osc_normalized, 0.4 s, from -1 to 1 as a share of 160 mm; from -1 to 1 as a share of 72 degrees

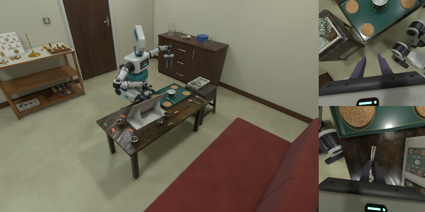R 325 -307 14, 0 0 -100, 81 -58 0, 13. L 335 329 218, 18 -19 -97, -71 -71 0, 45. Base. Camera 1249 -1794 1245, -36 72 -59, 89 46 2

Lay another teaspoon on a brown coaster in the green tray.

[0.003, 0.008, 0.101, 0.000, 0.000, 0.000, 0.99, 0.000, 0.000, 0.000, 0.000, 0.000, 0.000, 0.30, 0.000, 0.000, 0.000]
